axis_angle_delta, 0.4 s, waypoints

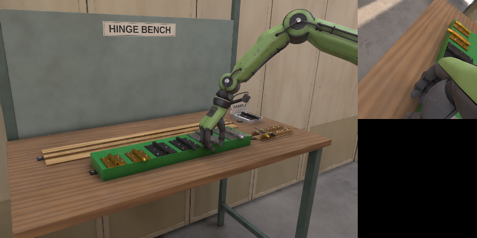R 558 -405 48, -20 -6 -98, 93 31 -21, 24, tips 17 27 124, 23 66 126, 6 66 125, -10 41 66. Base. Camera 891 487 431, -21 -93 -29, -98 21 2

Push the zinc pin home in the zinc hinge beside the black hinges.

position: -0.2 0.2 1.4; rotation: 0.39 -0.92 0.04 4.1; gripper: 2.3; thumb: -0.3 0.0 0.0; index: 0.0 0.0 0.0; middle: 0.0 0.0 0.0; ring: 0.0 0.0 0.0
base: 0.0 0.0 0.0
